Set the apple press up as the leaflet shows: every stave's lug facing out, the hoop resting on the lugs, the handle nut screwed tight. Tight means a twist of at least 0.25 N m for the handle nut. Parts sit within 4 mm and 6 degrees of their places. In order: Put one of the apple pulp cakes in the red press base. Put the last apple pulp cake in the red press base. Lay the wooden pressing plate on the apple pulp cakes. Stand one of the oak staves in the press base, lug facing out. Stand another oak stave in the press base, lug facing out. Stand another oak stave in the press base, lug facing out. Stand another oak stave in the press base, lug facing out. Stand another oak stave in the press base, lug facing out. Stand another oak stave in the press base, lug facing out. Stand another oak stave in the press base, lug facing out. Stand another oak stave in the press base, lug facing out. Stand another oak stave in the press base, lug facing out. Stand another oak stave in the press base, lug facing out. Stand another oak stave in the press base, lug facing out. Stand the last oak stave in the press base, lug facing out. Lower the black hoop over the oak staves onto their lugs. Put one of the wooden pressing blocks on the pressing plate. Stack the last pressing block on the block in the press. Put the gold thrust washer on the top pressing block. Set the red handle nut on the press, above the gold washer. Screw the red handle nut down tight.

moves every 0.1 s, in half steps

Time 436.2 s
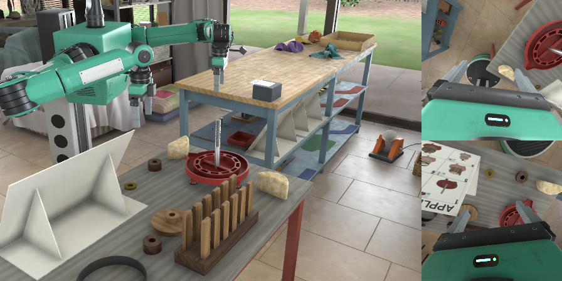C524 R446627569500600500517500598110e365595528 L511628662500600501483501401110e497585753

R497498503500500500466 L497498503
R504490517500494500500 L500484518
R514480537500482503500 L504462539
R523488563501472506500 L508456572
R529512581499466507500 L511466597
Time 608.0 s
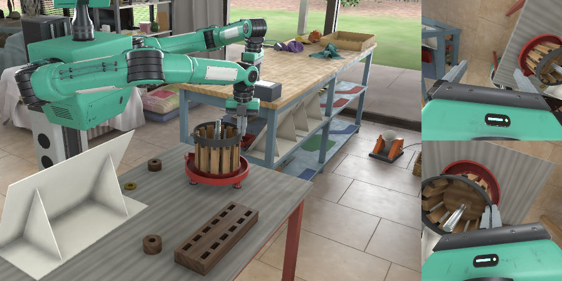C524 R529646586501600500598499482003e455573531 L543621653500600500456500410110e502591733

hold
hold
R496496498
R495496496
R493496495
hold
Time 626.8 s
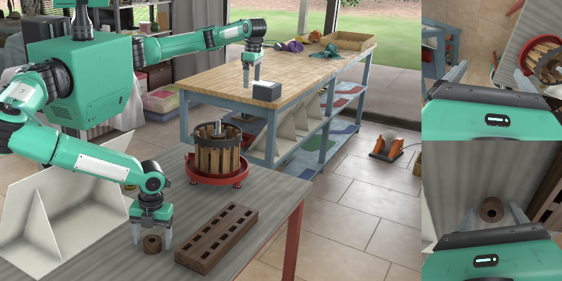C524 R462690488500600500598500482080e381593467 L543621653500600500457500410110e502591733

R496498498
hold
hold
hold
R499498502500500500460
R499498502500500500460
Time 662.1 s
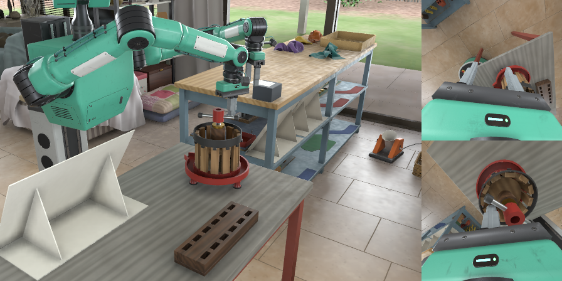C524 R520633591500600500417499444000e447549540 L543620652500600500533500406064e503591732

R473498427500492500500e476492444
R448498440500492500500e466482442
R433498458501490498500
R423498482500490500500
R420498509500490500500
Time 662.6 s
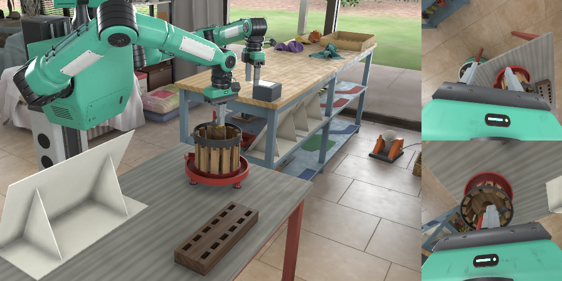C524 R508633578500600500422500438000e438543526 L543620652500600500533500406064e503590732

R428498534499492502500
R444498554500492500500
R463498569499490502500
R487498575500490500500
R516500574500490500500
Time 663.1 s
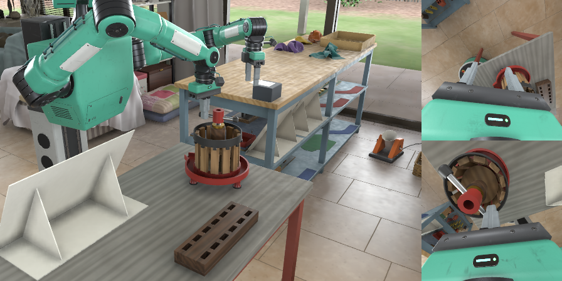C524 R496633590500600500426500432000e437538531 L543620653500600500533500406064e503590732

R539500565500492500500
R559500545502492501500
R570500524502492501500
R571500496500490500500
R568500473501490498500
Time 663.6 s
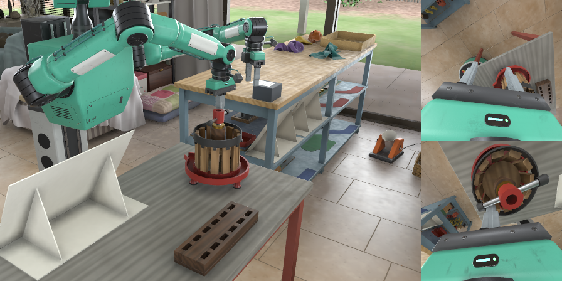C524 R512633602499600499433499426000e447547542 L543620653500600500533500406064e503590732

R555500450501492498500
R539500432501492498500
R512500422499490497500
R488498423499490497500
R460498432500492500500e469486445
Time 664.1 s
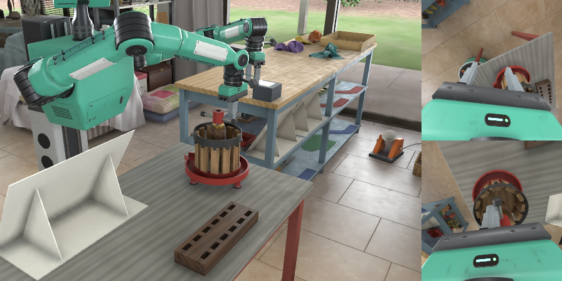C524 R519634585500600500439500420000e446551533 L543620652500600500533500406064e503590732

R442498444500492500500e462478446
R427498468500490500500
R423498492500490500500
R423500521500492500500
R433500543500492500500
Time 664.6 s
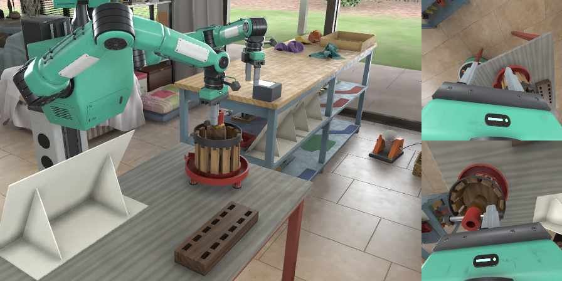C524 R502634580501600500446501416000e436544522 L543620652500600500533500406064e503591732

R449498561499490502500
R475498572499490502500
R501500577499490502500
R525500572500492500500
R547500558502492501500
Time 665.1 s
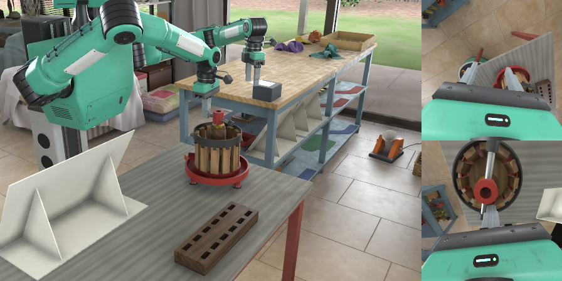C524 R499634597500600499453499412000e441543533 L543620653500600500533500406064e503591732

R562500538502492501500
R571500511501490498500
R573500488501490498500
R563500460501492498500
R552500442501492498500e510526487
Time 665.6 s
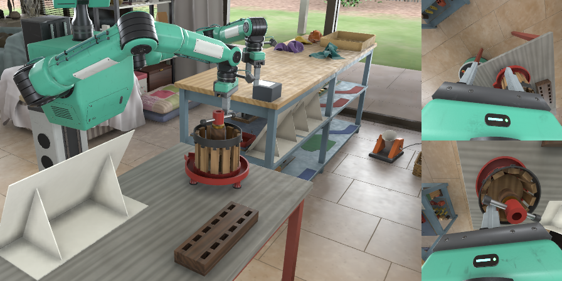C524 R516634599499600500460499408000e449553539 L543620653500600500533500406064e503590732

R528500427501490498500
R502498425501490498500
R474498425498492499500
R453498434498492499500
R434498456500490500500
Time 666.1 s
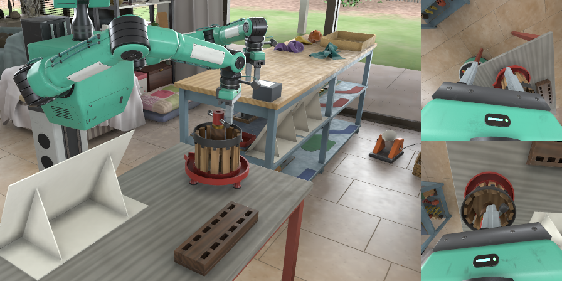C524 R516635581500600500468500405000e444553526 L543620652500600500533500406064e503590732

R425498478500490500500
R421498505500492500500
R426498529500492500500
R441498551499490502500e497482516
R460500566499490502500e513488536
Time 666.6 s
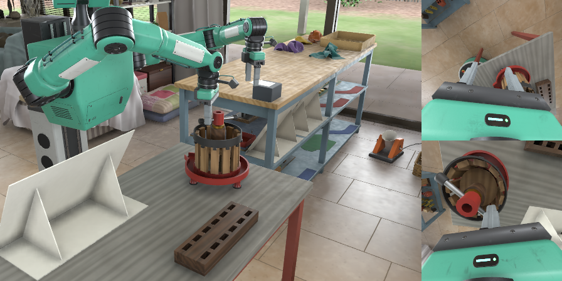C524 R498635583500600500476500403000e437546521 L543620652500600500533500406064e503590732

R487500575500492500500e527500549
R508500576502492501500e535510555
R534500567502490501500
R555500550500490500500
R568500525500492500500
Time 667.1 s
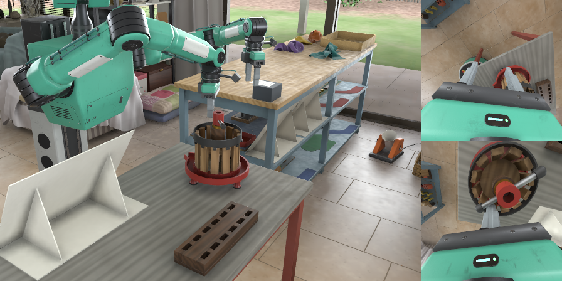C524 R501635600500600500484500401000e445549535 L543620653500600500533500406064e503590732

R574498502501492498500
R570498474501490498500
R559500454501490498500
R540500434501492498500
R516500424500492500500
